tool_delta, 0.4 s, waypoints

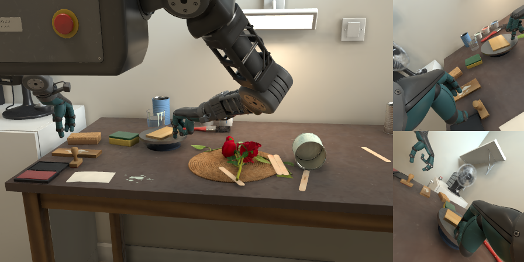R -78 448 1418, -37 89 27, -72 -45 52, 0, tips 21 44 80, 17 48 125, 6 43 75, -10 40 66. L -417 386 1296, 1 100 1, -10 1 -100, 44, tips 15 -17 124, 24 -76 125, 6 -77 125, -10 -40 66. Base. Camera 502, -1 29 96, 100 2 0

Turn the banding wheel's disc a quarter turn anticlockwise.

R489497501500500500500t500500500i500497499m500500500r500500500 L499500500500500501501t500500500i500500500m500500499r500500500 B500500500
